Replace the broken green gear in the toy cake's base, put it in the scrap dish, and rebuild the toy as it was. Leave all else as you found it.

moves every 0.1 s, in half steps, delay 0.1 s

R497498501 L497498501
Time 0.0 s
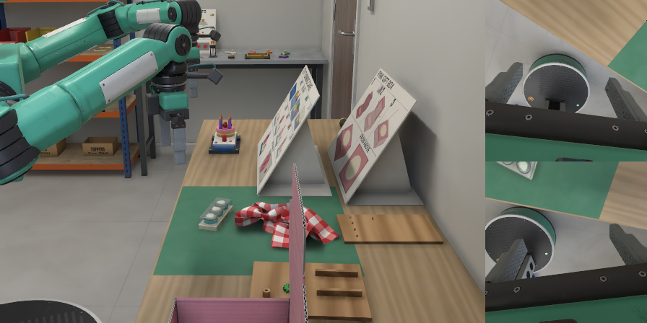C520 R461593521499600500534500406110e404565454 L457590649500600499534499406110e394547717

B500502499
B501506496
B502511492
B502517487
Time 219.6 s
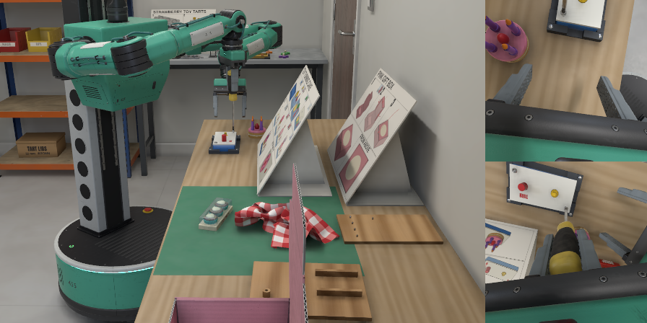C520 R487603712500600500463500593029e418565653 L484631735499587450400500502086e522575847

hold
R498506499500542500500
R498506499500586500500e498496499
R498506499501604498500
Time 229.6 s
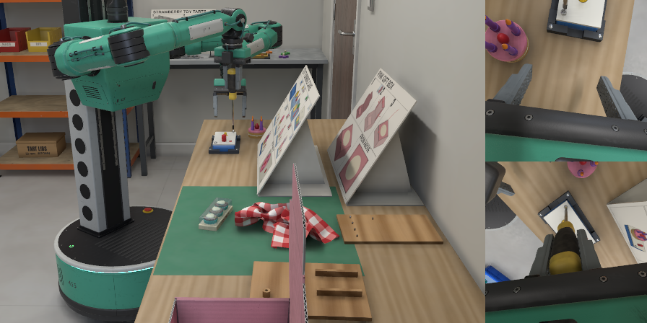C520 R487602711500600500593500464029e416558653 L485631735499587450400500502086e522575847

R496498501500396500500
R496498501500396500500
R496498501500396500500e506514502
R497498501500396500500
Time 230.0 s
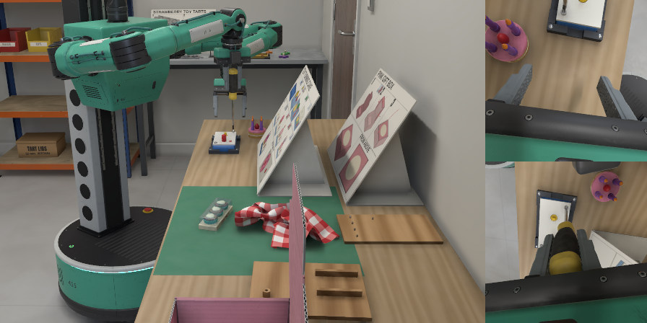C520 R487602711500600500588500548029e417562653 L485631735499587450400500502086e522575847

R497498501500394500500e504510501
R496498501499394502500
R496498499499394502500
R496498499502396501500e504512501
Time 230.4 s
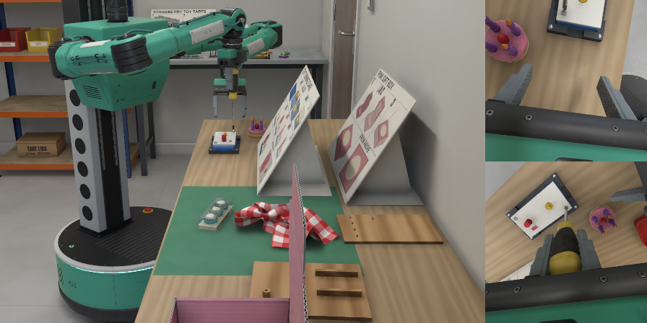C520 R487602712500600499537501593029e418563653 L485631735499587450400500502086e522575847

R496498499502396501500
R496498499500404500500
R496498501500438500500
hold
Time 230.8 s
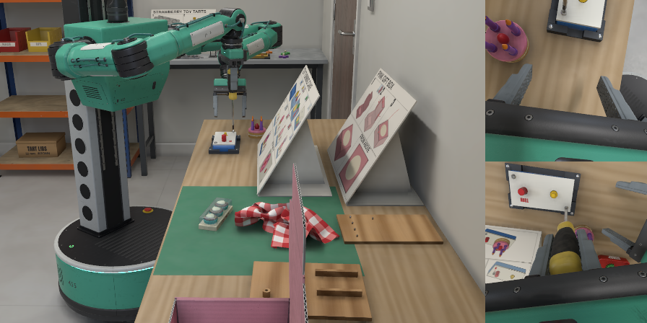C520 R487602711500600499467500595029e418566653 L485631735499587450400500502086e522575847

R498498499500496500500
R498498499
hold
hold
R498506499
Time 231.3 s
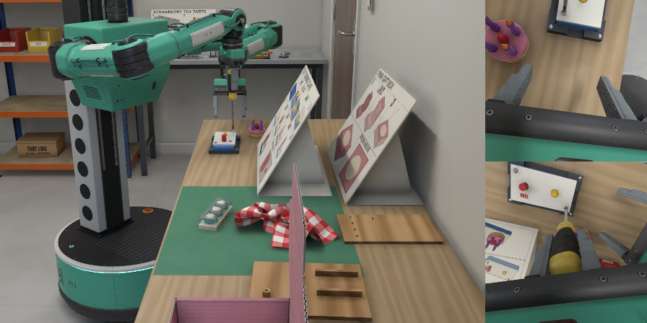C520 R487602711500600499463500593029e418566653 L485631735499587450400500502086e522575847

R498514499
R498512499
hold
hold
R498504499500544500500e498494499
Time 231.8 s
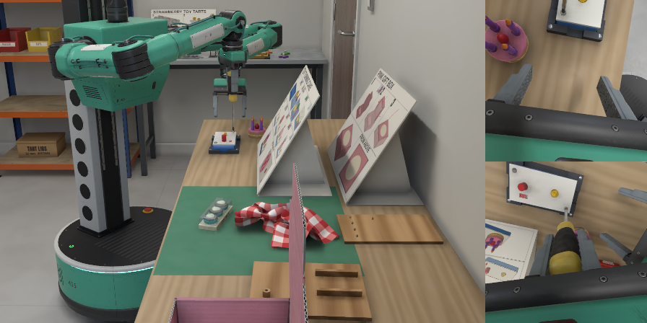C520 R487603711500600499463500593029e418567653 L484631735499587450400500502086e522575847

R498504499501586498500
R498504499501604498500
R498504499500606500500e498494499
R500504500500608500500
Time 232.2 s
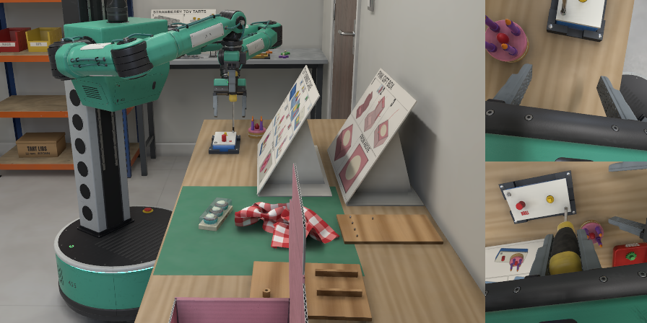C520 R487603711500600500512500599029e418566653 L484631735499587450400500502086e522575847

R497504501498608499500
R498504499498608499500e498494499
R498504499500606500500
R499504497500606500500e496490499
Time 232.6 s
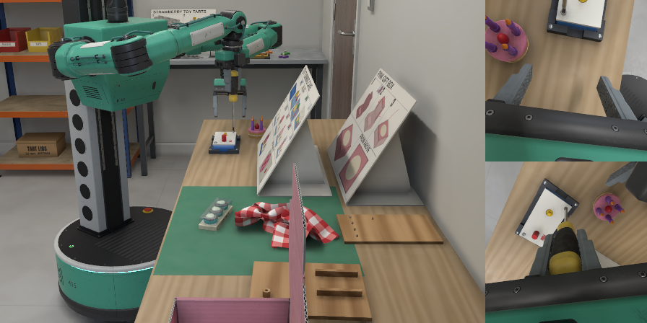C520 R487603712500600500579500561029e417564653 L485631735499587450400500502086e522575847

R498504499498608499500
R498504499498608499500
R499504497500608500500e496490499
R497504497500606500500
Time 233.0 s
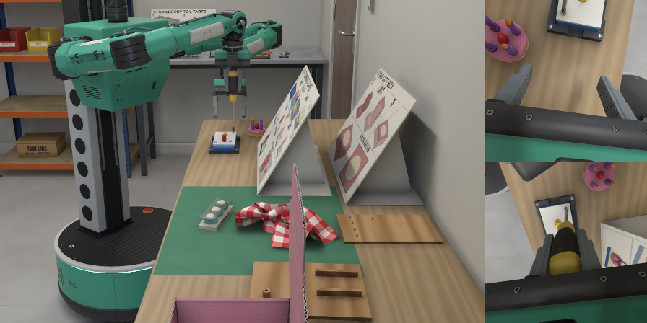C520 R488603712500600500599500487029e417561653 L484631735499587450400500502086e522575847

R497504497500608500500
R496504499498606499500e496486501
R497504497500608500500
R497504497500608500500
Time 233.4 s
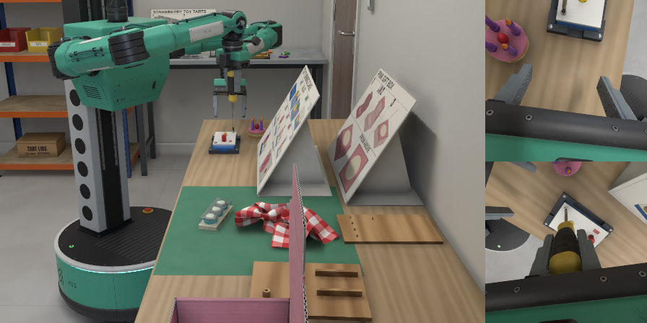C520 R488603711500600500561500421029e416558653 L484631735499587450400500502086e522575847

R497504497500606500500e497486501
R496504499500606500500
R494504498498606499500
R494504498500606500500e497484503
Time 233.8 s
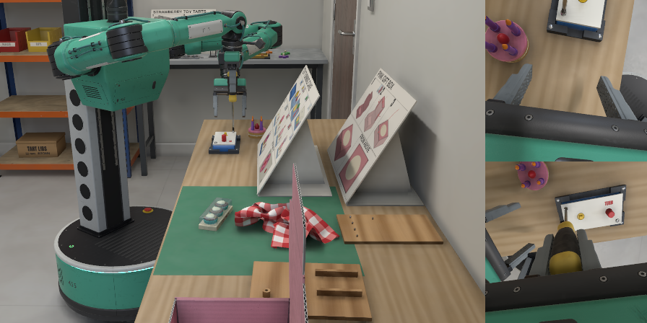C520 R488603711500600500487500401029e415554653 L484631735499587450400500502086e522575847

R494506498500606500500
R496504501500608500500
R496504501500600500500e498484506
R496494499500560500500
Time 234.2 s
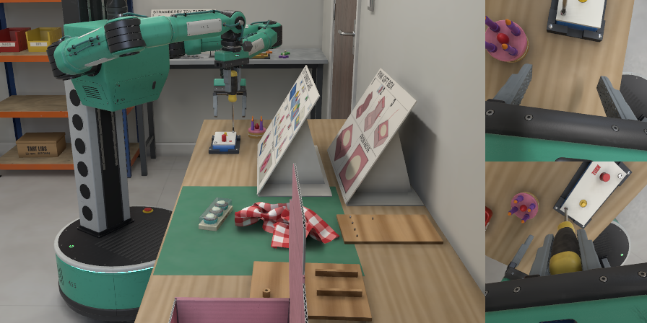C520 R487604711501600500421501438029e414550654 L484631735499587450400500502086e522575847

R496486499500510500500
R498486499500456500500
R498492499500416500500
R498498499499400502500e507520498
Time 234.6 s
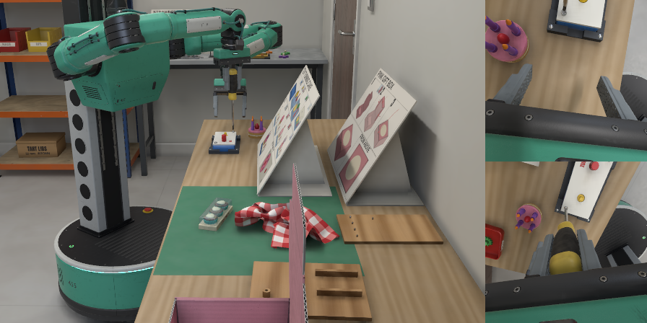C520 R487602711501600500415500448029e413549654 L485631735499587450400500502086e522575847

R498498499499396502500
R497498501502396501500
R498498499502396501500e505518497
R498498499500396500500
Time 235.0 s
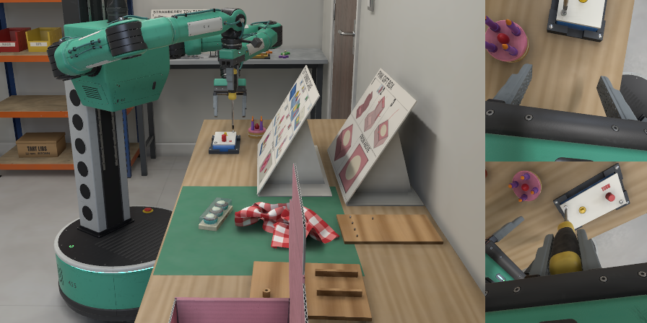C520 R487602711500600500474500403029e415554654 L485631735499587450400500502086e522575847

R497498501500396500500
R497498501500396500500
R500498500500396500500e508514503
R497498501500396500500
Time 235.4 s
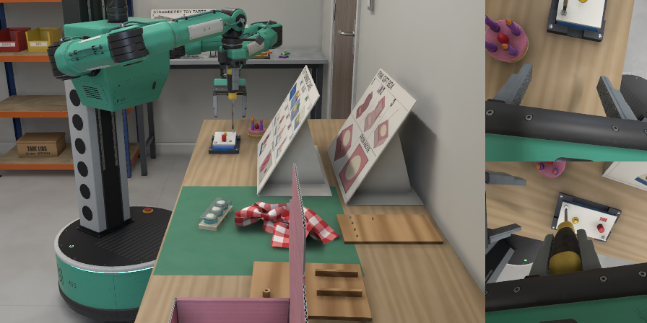C520 R488602711500600500550500413029e416557653 L485631735499587450400500502086e522575847

R497498501500396500500
R497498501500396500500e506512502
R497498501500396500500
R496496501500396500500
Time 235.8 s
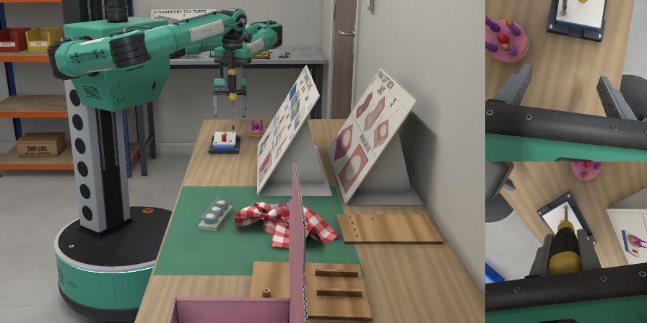C520 R488602711500600500596500473029e417560653 L485631735499587450400500502086e522575847

R496498501500396500500e503516499
R496498501500394500500
R496498501500394500500
R496500501500396500500e504512501
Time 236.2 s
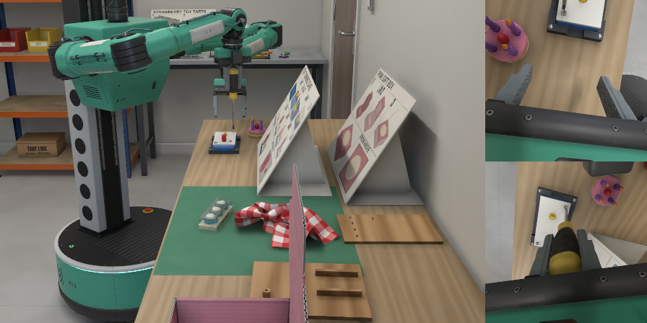C520 R487602711500600500588500548029e417563653 L485631735499587450400500502086e522575847

R497498501500396500500
R497496501500396500500e500500500
R496498499502396501500e494482498
R494498498502396501500
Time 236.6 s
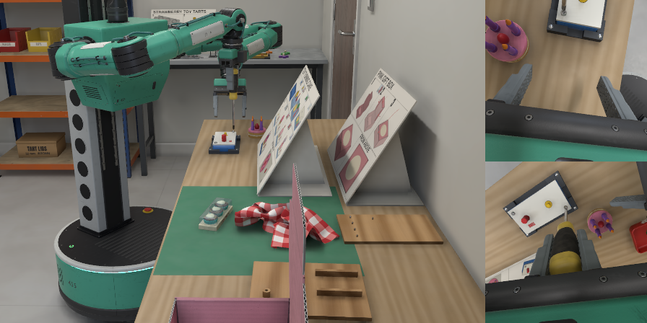C520 R487602712500600500528500596029e418564654 L485631735499587450400500502086e522575847

R496498499500402500500e500500500
R496498499500438500500
R498498499500478500500
hold
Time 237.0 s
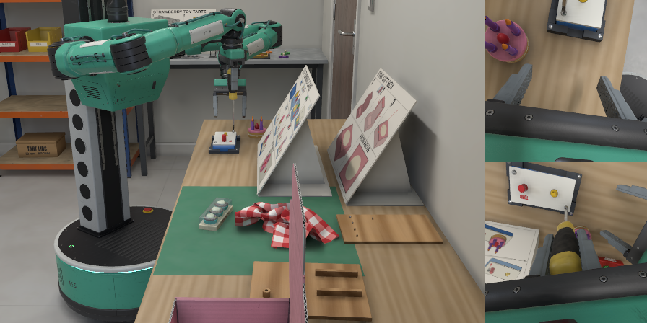C520 R487602711500600500465500594029e417563653 L485631735499587450400500502086e522575847

R498498499500500500500
hold
R496498501
R496508501
R496516499
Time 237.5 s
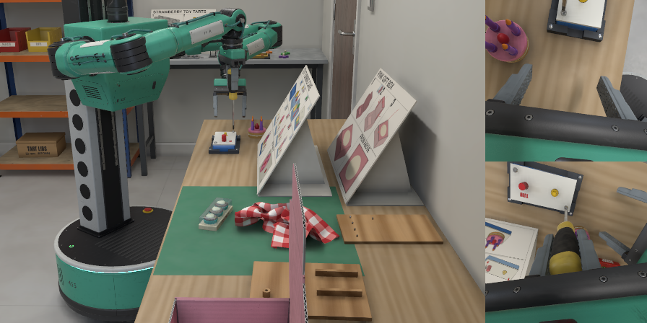C520 R487602711500600500463500593029e417563653 L485631735499587450400500502086e522575847

R496512499
hold
hold
hold
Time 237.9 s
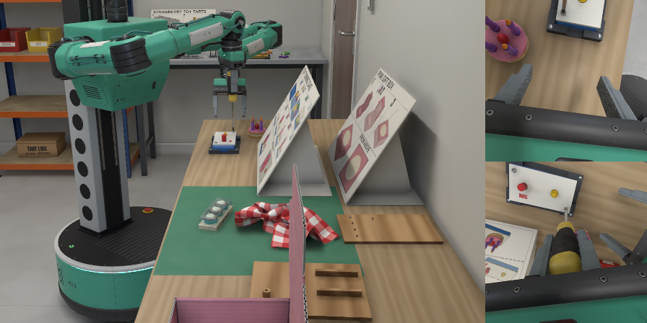C520 R487604712501600500463501593029e417564653 L484631735499587450400500502086e522575847

R498504499500544500500
R500504500500586500500e501494503
R500504500500606500500
R500504500500608500500
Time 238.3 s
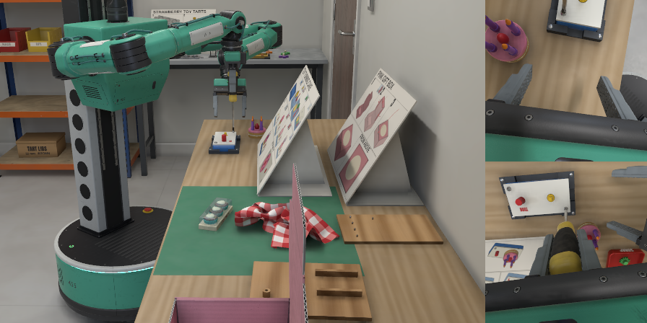C520 R487604712500600500502500600029e417563653 L484631735499587450400500502086e522575847

R498504499500608500500e499490502
R498504499500606500500
R498504499498606499500
R498504499498608499500e499488502
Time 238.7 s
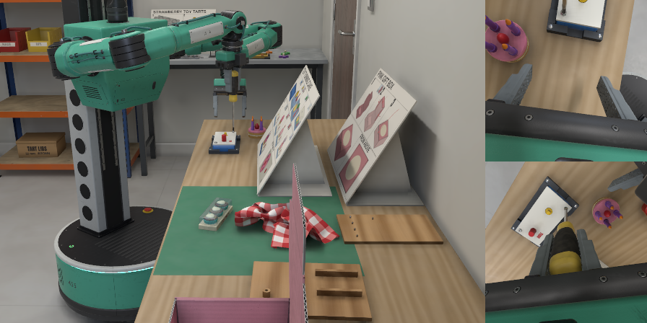C520 R487604712500600500572500569029e417561653 L484631735499587450400500502086e522575847

R499504497500608500500
R499504497500606500500e497486501
R499504497498608499500
R498504499498608499500
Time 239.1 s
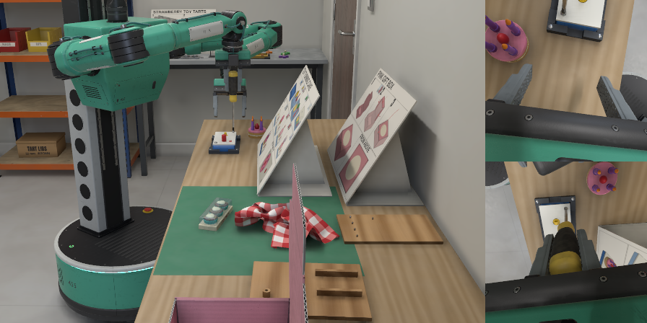C520 R488604711500600501600500498029e416558653 L484631735499587450400500502086e522575847

R497504497498606499500e499486504
R497504497500606500500
R497504497500608500500e497484503
R497506497500606500500
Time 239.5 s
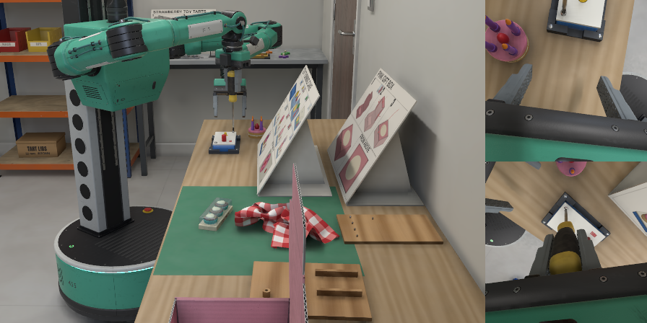C520 R488604711500600501569500427029e415554654 L484631735499587450400500502086e522575847

R496506499498606499500e497482503
R496506499498608499500
R496506499500608500500e498482506
R497506497500606500500
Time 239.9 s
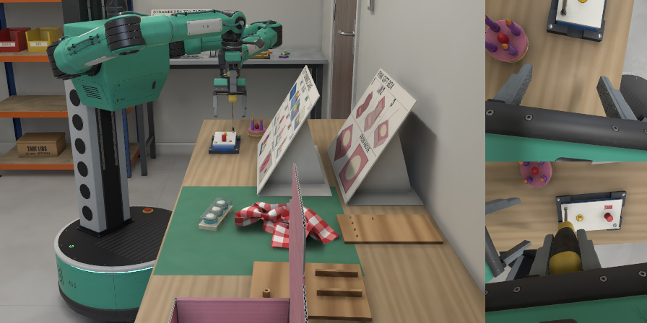C520 R488604711501600500497500400029e414550654 L484631735499587450400500502086e522575847

R496506499500606500500
R494506498500606500500e497478508
R494506500500606500500
R496504501500600500500
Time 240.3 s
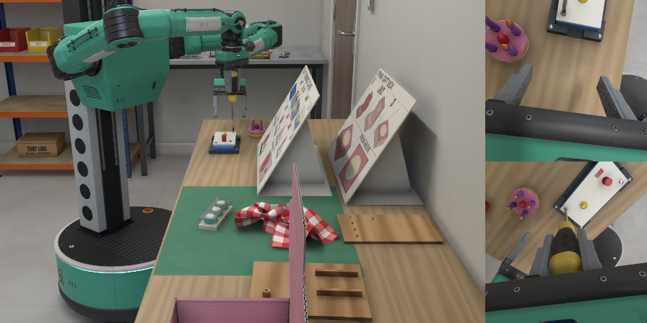C520 R487604711501600500428501431029e413545655 L485631735499587450400500502086e522575847

R496496501499562502500
R498486499499510502500
R496486499500456500500e502502501
R496492499500418500500e504516495
